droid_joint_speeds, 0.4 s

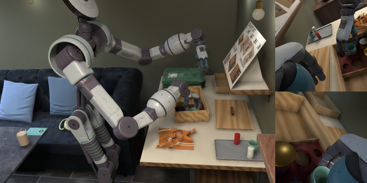R joints 45 16 -52 95 31 -67 9, 655 117 64, 4 -1 -100, 71 71 2, 47, tips 21 25 153, 30 92 155, 6 92 154. L joints 51 41 -16 82 78 -94 -53, 717 378 254, 0 0 -100, -37 93 0, 30, tips 21 -33 153, 30 -83 155, 6 -83 155. Torso joints 556. Base. Camera 677 -1515 1025, -21 87 -44, 98 18 -9

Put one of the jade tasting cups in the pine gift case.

[-0.01, 0.00, -0.01, -0.03, -0.01, 0.03, -0.01, 0.73, 0.000, 0.000, 0.000, 0.000, 0.000, 0.000, 0.000, 0.000, 0.000, 0.00, 0.00, 0.00, 0.00, 0.00, 0.00, 0.00, 0.75, 0.000, 0.000, 0.000, 0.000, 0.000, 0.000, 0.000, 0.000, 0.000, 0.000, 0.000, 0.000, 0.000]
